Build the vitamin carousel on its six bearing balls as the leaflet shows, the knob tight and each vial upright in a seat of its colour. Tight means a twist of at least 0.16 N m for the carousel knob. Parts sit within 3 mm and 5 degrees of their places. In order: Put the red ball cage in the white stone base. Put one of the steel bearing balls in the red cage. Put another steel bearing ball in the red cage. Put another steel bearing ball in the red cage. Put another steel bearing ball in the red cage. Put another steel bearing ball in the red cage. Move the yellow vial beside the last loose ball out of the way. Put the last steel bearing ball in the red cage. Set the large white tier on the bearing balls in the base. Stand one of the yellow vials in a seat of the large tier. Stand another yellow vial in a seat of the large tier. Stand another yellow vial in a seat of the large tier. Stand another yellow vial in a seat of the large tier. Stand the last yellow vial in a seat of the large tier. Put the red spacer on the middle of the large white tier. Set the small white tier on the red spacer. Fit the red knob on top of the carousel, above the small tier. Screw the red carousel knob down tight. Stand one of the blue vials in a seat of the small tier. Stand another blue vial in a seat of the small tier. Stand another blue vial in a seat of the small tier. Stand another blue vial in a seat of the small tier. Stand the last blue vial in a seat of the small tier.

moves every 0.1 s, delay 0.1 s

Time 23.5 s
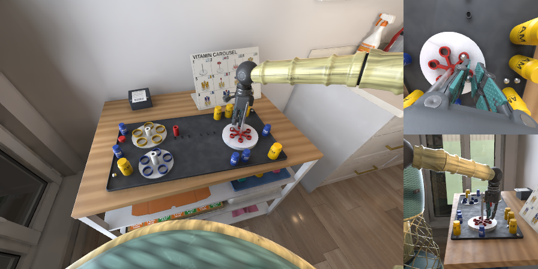C545 R543626398499600494514506599014e626534321

R500505500
hold
hold
R499500500500500500510
R499500500499500500507
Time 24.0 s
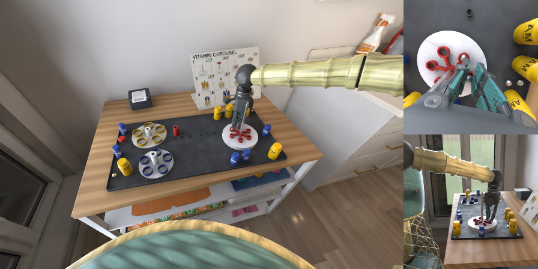C545 R543627398499600494514506599014e626535321

hold
hold
hold
hold
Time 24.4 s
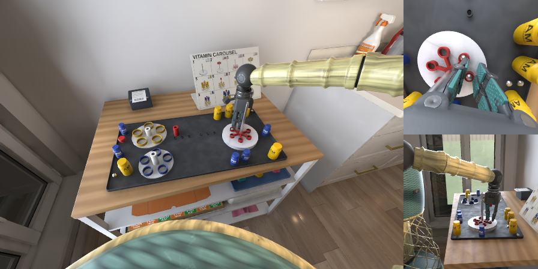C545 R543627398499600493514507599021e626535321

R499495503501497500500
R499491507502493501500
R498493508502488501500
R498498509502484501500
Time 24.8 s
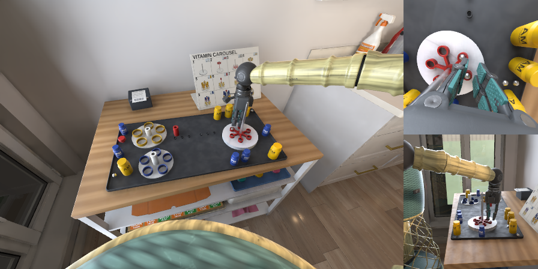C545 R543625399498600495509506599021e626535321

R498500511503483501500
R499500512503483502500
R502501515503483502500
R504501517503483501500
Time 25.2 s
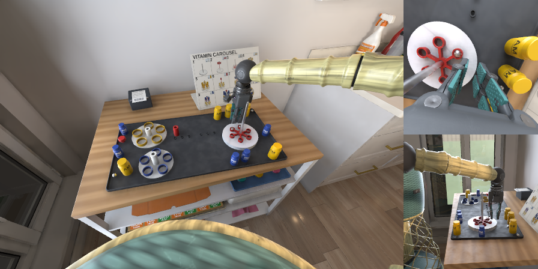C545 R542625405497600498480501598021e626539323

R504501514503484501500
R503501508503484501500
R503500507503483501500
R503500507503483502500
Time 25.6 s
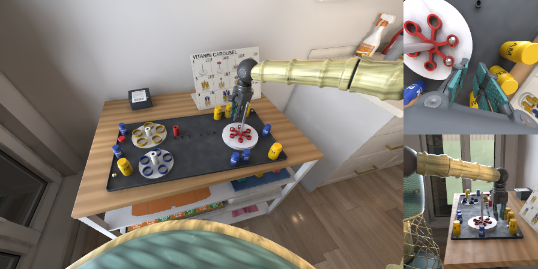C545 R544625410496600501459497591021e626541323

R503500507503483502500
R503501508503483501500
R503501508503484501500
R503501508503484501500
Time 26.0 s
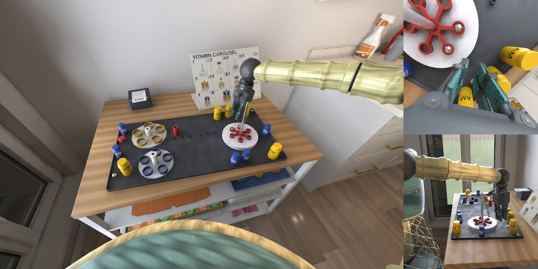C545 R545625414493600504434492575021e628545323

R504500508503483501500
R505500509503483502500
R505501509503484502500
R504501508502486501500
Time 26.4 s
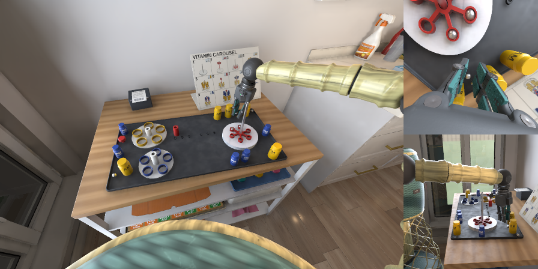C545 R547626418489599506417487555021e630549323

R503500506502490500500
R501500503501494500500
hold
R500500500500499500500
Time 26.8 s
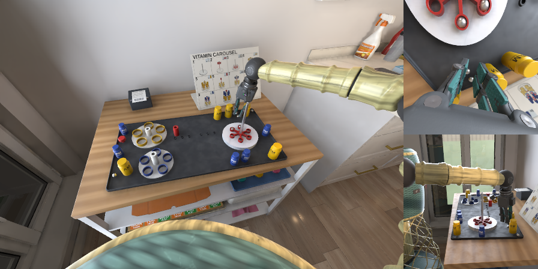C545 R549626420487599506411486543021e630550323

hold
hold
hold
R500509500500500501500
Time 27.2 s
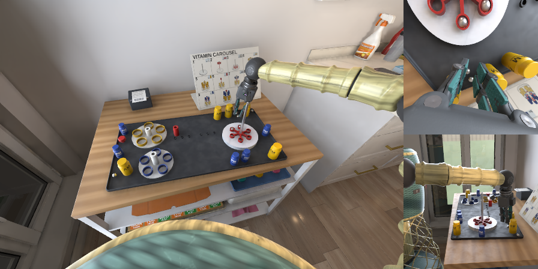C545 R549626420487599506411486543021e630551323

R500518500
R500521500
R499516500
R499508500
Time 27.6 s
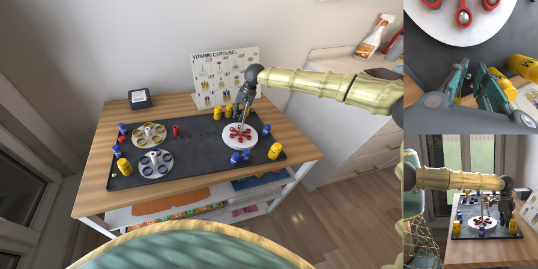C545 R548633420487599506411485543021e630554324

R500502500
hold
R500500500500500500479
hold
hold
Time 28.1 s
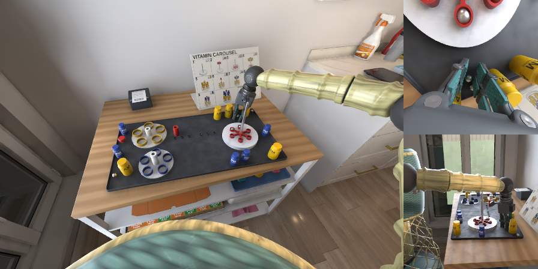C545 R549634420487599506411485543018e630555324

hold
hold
hold
R500486500500502499500
R498473498500505499500
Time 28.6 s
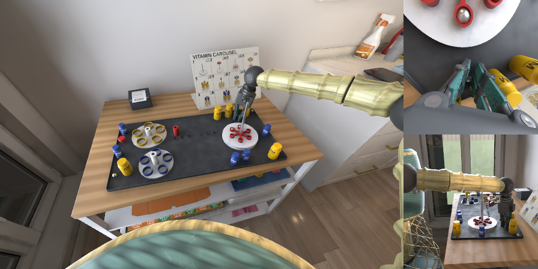C545 R549634420487599506411485543014e630555324

R491470491499510498500
R484477483498514498500
R478487477498516497500
R474494472498517497500
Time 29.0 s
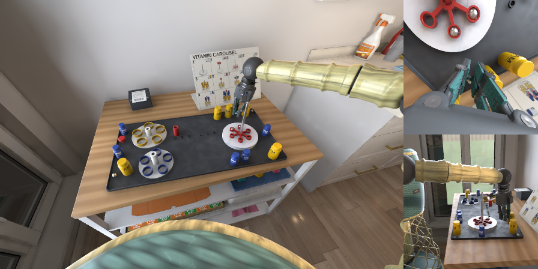C545 R545623416490599507418488555014e629547323

R473498469498517497500
R473500467498516497500
R474499463497516497500
R478500459497517498500
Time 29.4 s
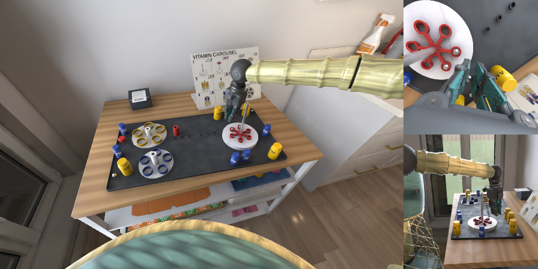C545 R532622400497600506436493577014e624536323

R486499459498517498500
R495500462498516498500
R504500470497513498500
R509500479497509498500
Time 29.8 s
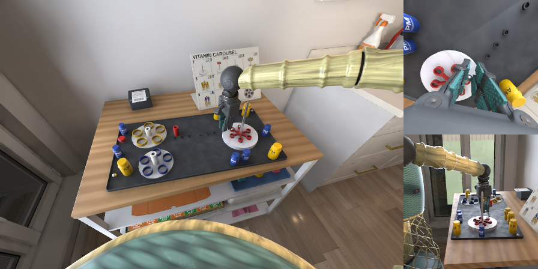C545 R528622383502600504457497590014e625530320

R507499490499505499500
R502500497
hold
hold
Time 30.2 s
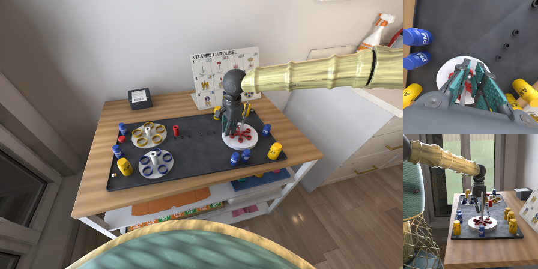C545 R530622379503600503463499593014e626528318

hold
hold
R503506501499499500500
R506513503
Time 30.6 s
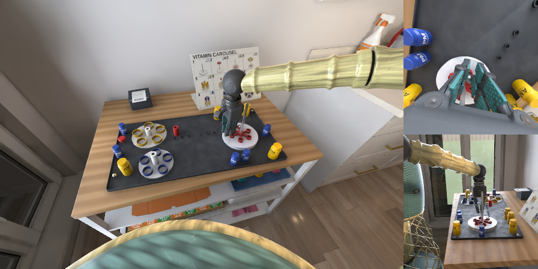C545 R530623379503600502463499593014e626529318

R505514503
R502511501
R500506500500500500500
hold
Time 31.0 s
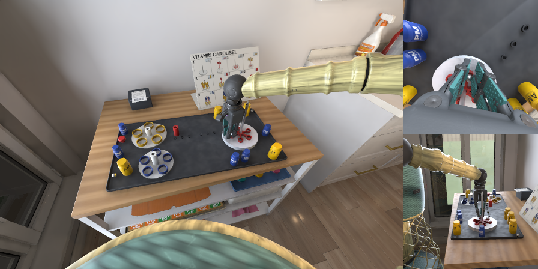C545 R532628380503600501462500593014e627532319

hold
hold
R499499499500500500510
R499499499500500500507
R500500500
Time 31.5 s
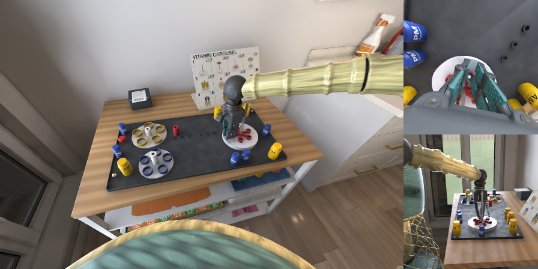C545 R532628380503600501462500593014e627532319

hold
hold
hold
R495485503500501501500
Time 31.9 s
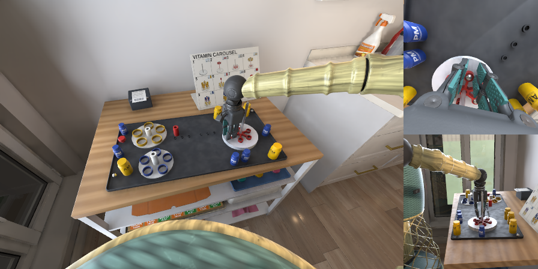C545 R532628380503600501462500593022e627532319

R489470507501502501500
R486462515502504500500
R487462523502505501500
R498469534502505501500
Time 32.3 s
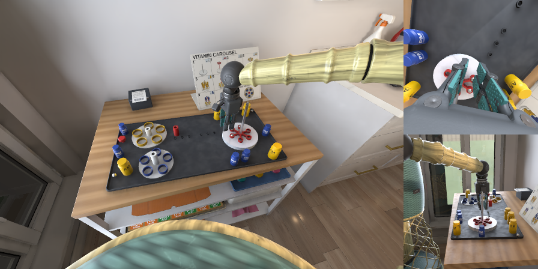C545 R527615385502600503466498594022e624527319

R510478542503505501503
R518487545503506501500
R523494545503506501500
R526498545503505501500
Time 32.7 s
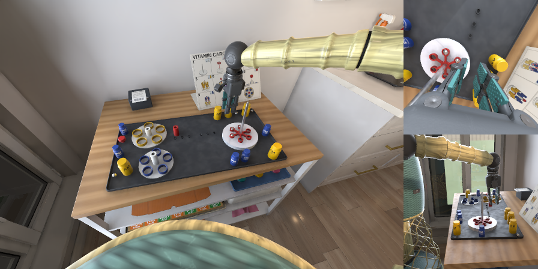C545 R533606406500600507476494597025e620527322

R528500544503505501500
R527506542503506501500
R525514539504506501500
R519529531504506501500
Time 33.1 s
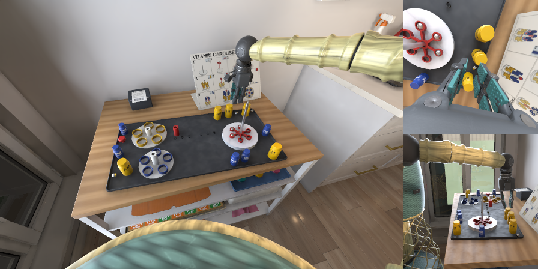C545 R545609424499599510484490598025e619533325

R513540521504506501500
R507538510503505501500
R502528502503504500500
R500515499
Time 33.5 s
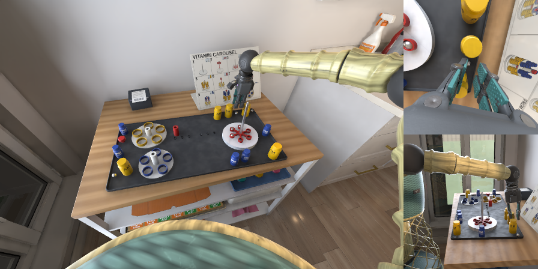C545 R548623430498599513492486599025e619540327

R500505499
hold
hold
hold
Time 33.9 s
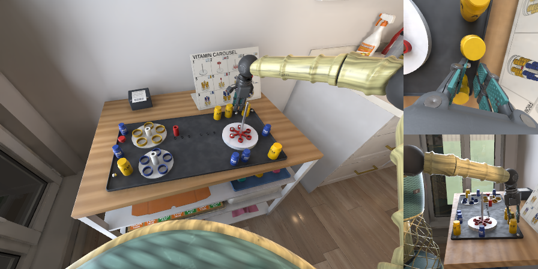C545 R548625430499599515492485599025e619541328

R500509499
R501518498499500501500
R501514499
R500504500
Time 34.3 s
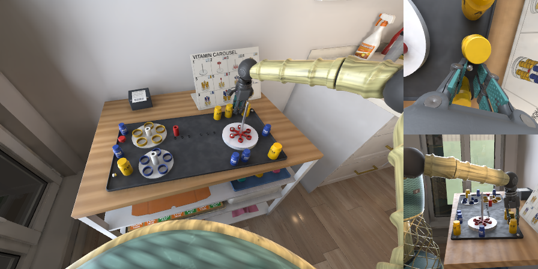C545 R549630430498599514493486599025e620544328

hold
hold
hold
R499503500
